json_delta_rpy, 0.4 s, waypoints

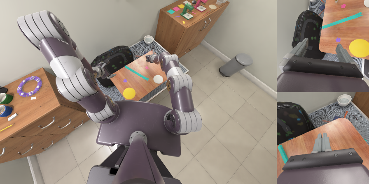R 705 9 327, 67 38 -64, 49 -87 -1, 5. L 398 286 478, 66 -17 -73, -64 -64 -42, 94. Camera -1 9 1101, 36 5 -93, 14 -99 0

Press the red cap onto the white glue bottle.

{"right": {"position": {"x": -0.6, "y": 0.8, "z": -0.3}, "rotation": {"roll": 0.0, "pitch": -0.1, "yaw": 0.3}, "grip": 0.41}, "left": {"position": {"x": -0.2, "y": 0.1, "z": 0.1}, "rotation": {"roll": 0.0, "pitch": -0.1, "yaw": 0.0}}}
